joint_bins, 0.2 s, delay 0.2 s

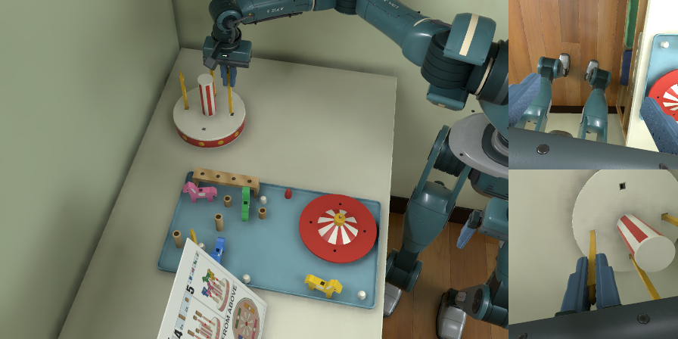R joints 101 130 -96 84 -98 92 -60, 59 -710 952, -1 -1 -100, 23 -97 0, 7. L joints 100 8 -86 102 -79 94 -85, 349 -47 1060, 0 0 -100, 0 -100 0, 110. Torso joints 416. Base. Camera 877 -272 1870, -53 -24 -82, -40 91 -1

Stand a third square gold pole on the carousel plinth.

128 127 125 126 128 127 125 1 128 128 128 128 128 128 128 255 128 128 128 128
